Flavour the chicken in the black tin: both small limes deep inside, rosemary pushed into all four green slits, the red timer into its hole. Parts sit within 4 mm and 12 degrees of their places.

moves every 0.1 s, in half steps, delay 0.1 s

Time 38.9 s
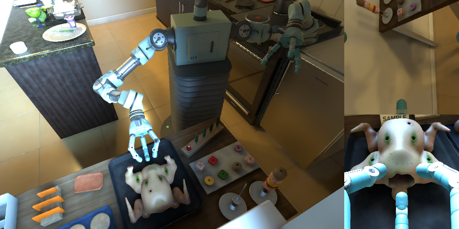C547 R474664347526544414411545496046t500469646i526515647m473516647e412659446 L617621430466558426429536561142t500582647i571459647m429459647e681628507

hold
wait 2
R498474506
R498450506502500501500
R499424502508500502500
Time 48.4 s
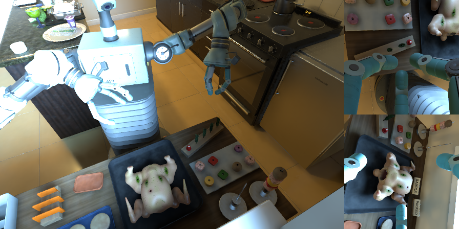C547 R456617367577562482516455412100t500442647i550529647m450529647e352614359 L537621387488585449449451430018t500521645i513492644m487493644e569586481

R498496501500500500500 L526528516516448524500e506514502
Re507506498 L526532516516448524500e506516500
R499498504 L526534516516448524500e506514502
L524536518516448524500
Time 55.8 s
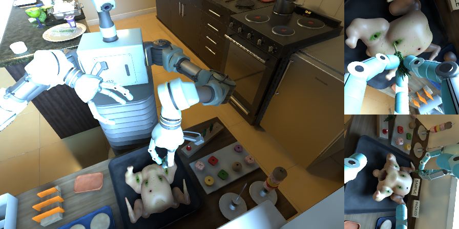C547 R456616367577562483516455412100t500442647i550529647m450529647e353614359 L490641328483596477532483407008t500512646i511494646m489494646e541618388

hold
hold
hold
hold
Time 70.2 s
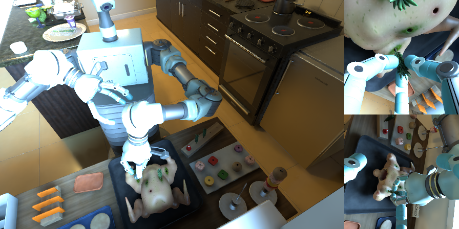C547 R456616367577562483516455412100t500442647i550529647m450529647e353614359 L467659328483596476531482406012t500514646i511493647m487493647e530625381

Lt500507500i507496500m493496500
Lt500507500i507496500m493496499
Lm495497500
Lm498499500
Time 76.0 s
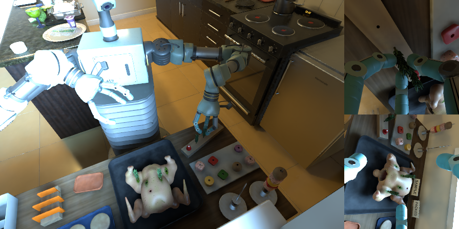C547 R456616367577562483516455412100t500442647i550529647m450529647e353614359 L532669380488594468566483427016t500516647i514492647m485491647e578626456

Lt500495500i495503500m505503500
Lt500497498i496502497m503502498
Lt500494496i492505494m508504495
Lt500491495i488507492m511507493
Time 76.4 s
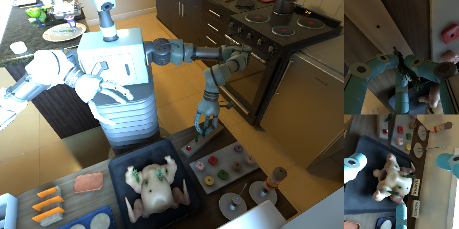C547 R456616367577562483516455412100t500442647i550529647m450529647e353614359 L532669380488594468566483427011t500513648i511493648m487493648e578626456

hold
L498484501i489506494
L498458501
L489428501500498500500m511506494
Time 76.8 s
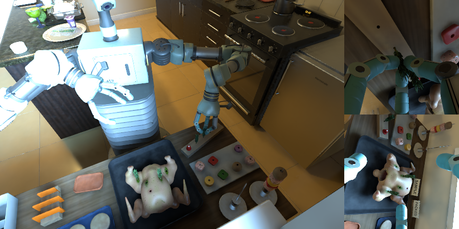C547 R456616367577562483516455412100t500442647i550529647m450529647e353614359 L533668380488594468566483427009t500512646i510494646m488493646e578626456

L472402502500496500500t500493496
L453386503501494498500
L442378499501492498500
L433376493502492499500
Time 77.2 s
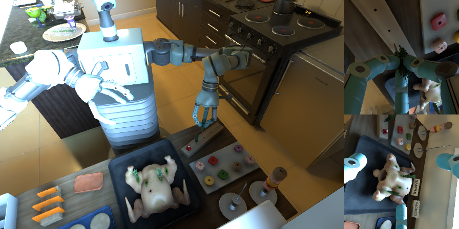C547 R457616367577562483516455412100t500442647i550529647m450529647e353614359 L529654380489594468567483428008t500512646i510494646m488493646e577624449

L427380486502492499500
L420388474502492499500
L414402460501492498500
L410426440500492500500
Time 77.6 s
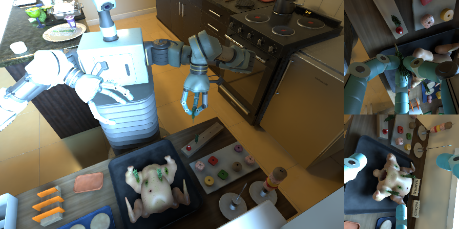C547 R456617367577562483516455412100t500442647i550529647m450529647e353614359 L518634377491594468571483431008t500511646i510494646m489494646e572615428

L407458420500494500500e424448390
L410486404500494500500e425466400
L414508395501494498500e424482406
L419522392500494500500e422496412
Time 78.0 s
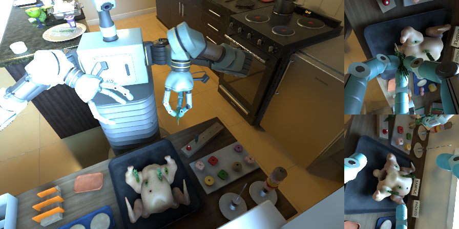C547 R456617367577562483516455412100t500442647i550529647m450529647e353614359 L502625364493595469573483434008t500512646i510494646m489494646e560605409

L424530392500492500500e419508415
L426536392500492500500
L428540393501490498500
L430546393499492498500
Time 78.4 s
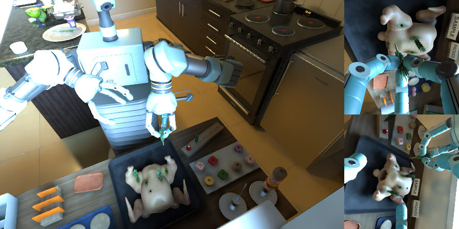C547 R456616367577562483516455412100t500442647i550529647m450529647e353614359 L489629345495595470576484437008t500512646i510494646m489494646e546605394

L432550394498492499500e415516441
L443556412498494499500
L463562441
L483552472
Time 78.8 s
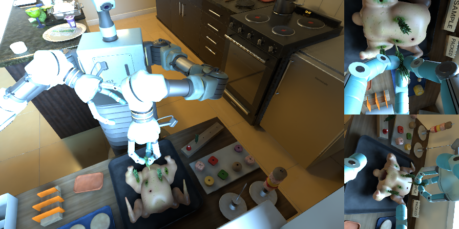C547 R456617367577562483516455412100t500442647i550529647m450529647e353614359 L478638327497595470579483441008t500512646i510494646m489494646e532607383

L497532491
hold
hold
hold
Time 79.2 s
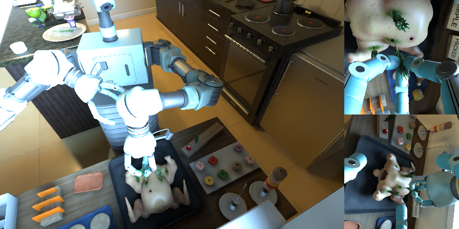C547 R456616367577562483516455412100t500442647i550529647m450529647e353614359 L476645323498595469579483441008t500512646i510494646m489494646e530612381

hold
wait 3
L503498503
hold
L501498502
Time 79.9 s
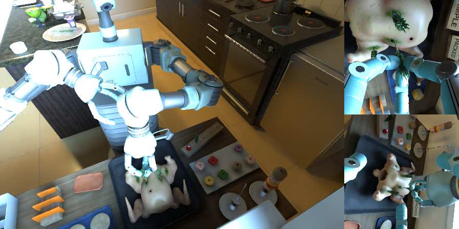C547 R456616367577562483516455412100t500442647i550529647m450529647e353614359 L476645323498595469579483441008t500512646i510494646m489494646e530612381

hold
hold
L499504504501498504500
L498510506502498509500
L499514504502500509500
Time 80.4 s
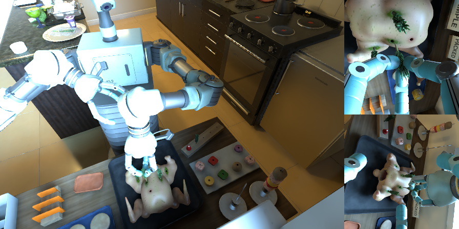C547 R456616367577562483516455412100t500442647i550529647m450529647e353614359 L476646323497595470580484442008t500512646i510494646m489494646e530612381

L499514502
L499514502
L499516504
L499518502
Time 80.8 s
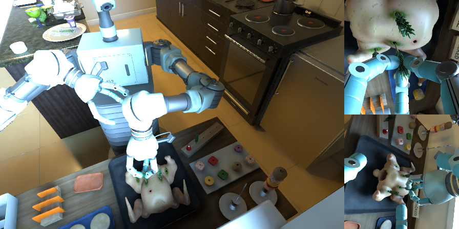C547 R456616367577562483516455412100t500442647i550529647m450529647e353614359 L476649323493595470580487442008t500512646i510494646m489494646e531616382

L499518502
L500520500
L498520499
L497520497502500499500
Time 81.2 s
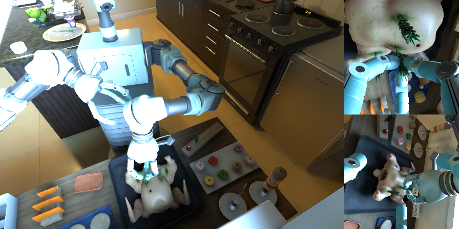C547 R456616367577562483516455412100t500442647i550529647m450529647e353614359 L476653323494595470580487441008t500512646i510494646m489494646e532618382

L495518496503500497500
L496518499
L498516499503500497500
hold
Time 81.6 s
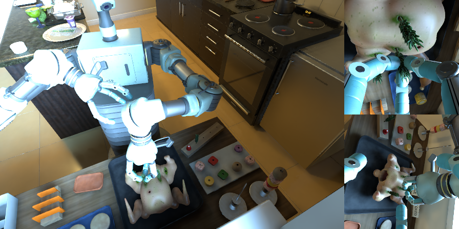C547 R456616368577562483516455412100t500442647i550529647m450529647e353614359 L475654322495595470580486441008t500512646i509494646m488494646e530619381

Lt500493497i491506495m512504494
hold
L503514503
L503510503502498501500t500496499i496503498m506502498
L505504506t500499500i499500500m500500501
L507498506499498502500t500501500i501499500m499499500
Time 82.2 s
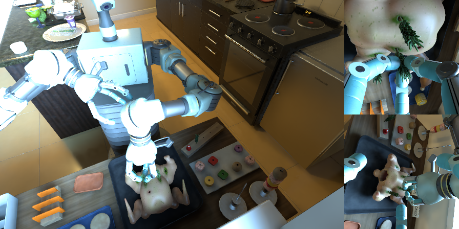C547 R456616367577562483516455412100t500442647i550529647m450529647e353614359 L475654322495596471580486441009t500513646i510495646m488494646e530619381

L506490508497500503500t500502499i503498500m498499499
L503480509t500504499i504498500m498499499
L501468511t500508500i509495501m494496500
L501452511i508496501
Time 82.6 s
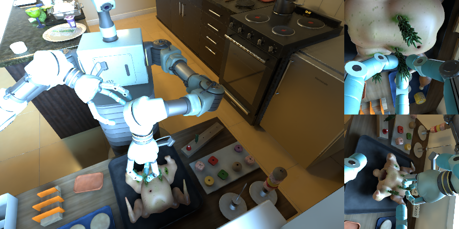C547 R456617367577562483516455412100t500442647i550529647m450529647e353614359 L476653323494595470580487442016t500517646i513492646m485492646e532619382

L502440513m496497501
L513428525
L531418543500504500500
L553420562498506499500t500501500
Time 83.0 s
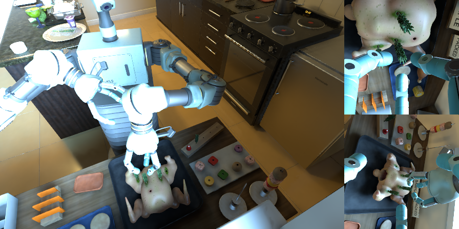C547 R456616367577562483516455412100t500442647i550529647m450529647e353614359 L477643326494595470580487442029t500522646i520489647m480489647e532613383

L572434580498508499500
L585454592498510499500
L594472599498512499500
L595488600500512500500e592516584
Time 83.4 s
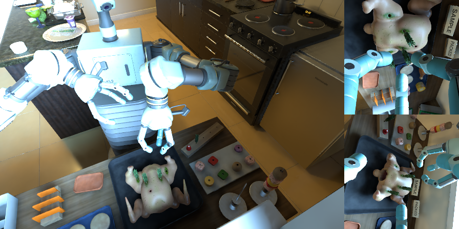C547 R456616367577562483516455412100t500442647i550529647m450529647e353614359 L489632339492595468577486438030t500523646i520489647m480489647e544606392

L595502600501510498500
L594516599501510498500
L592526598499510498500
L588538595498510499500
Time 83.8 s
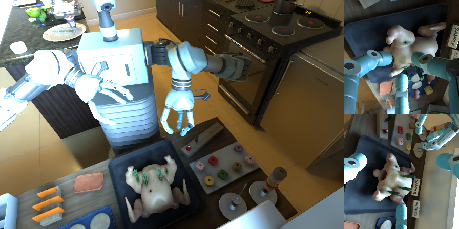C547 R456616367577562483516455412100t500442647i550529647m450529647e353614359 L505633356491594468573485433030t500523646i520489647m480489647e560609408

L585550592498510499500
L577566584498510499500
L568582573501510498500
L549586552501508498500
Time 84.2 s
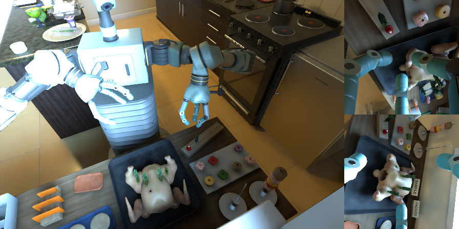C547 R457616367577562483516455412100t500442647i550529647m450529647e353614359 L520643371489594467569483429030t500523646i520489647m480489647e572616430

L525580526
L507560506500502500500
L498532499
hold
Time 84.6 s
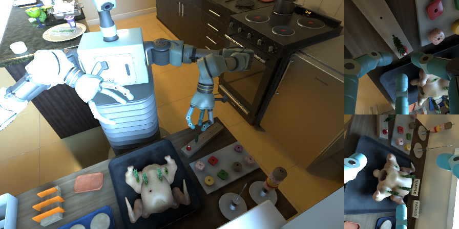C547 R456616367577562483516455412100t500442647i550529647m450529647e353614359 L525656376488594468566483427030t500523646i520489647m480489647e577622443

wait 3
L498498501
hold
L496498499
hold
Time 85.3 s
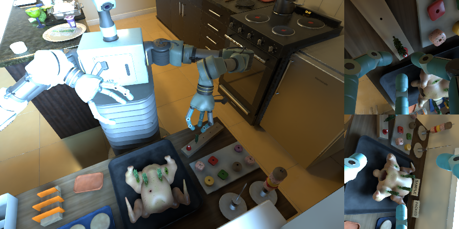C547 R456616367577562483516455412100t500442647i550529647m450529647e353614359 L525657376488594468566483427030t500523646i520489647m480489647e577623444

hold
hold
L496514499t500498500i498501500m502501500
L495532496t500498499i496502498m505502498
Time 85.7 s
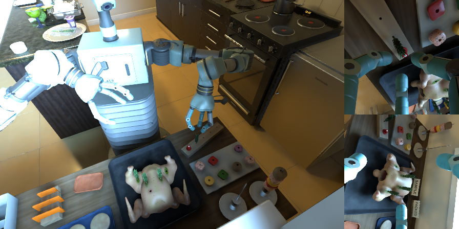C547 R456616367577562483516455412100t500442647i550529647m450529647e353614359 L525657375488594468566483427030t500523646i520489647m480489647e576623443

L493546494t500498500i499501500m501501500
L494548492498500499500t500498500i497502499m503502499
L494544492t500500501i501499501m499499501
L493536494t500498500i497502499m503502499
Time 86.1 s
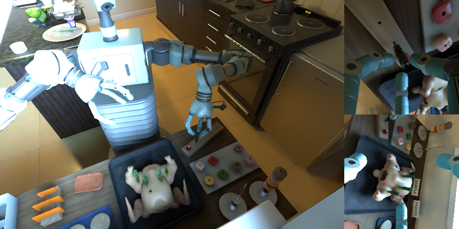C547 R456616367577562483516455412100t500442647i550529647m450529647e353614359 L524665374488594468566483427023t500520646i517490646m483491646e576626444

L495522496t500501501i501499501m499499501
hold
Lt500501500
hold
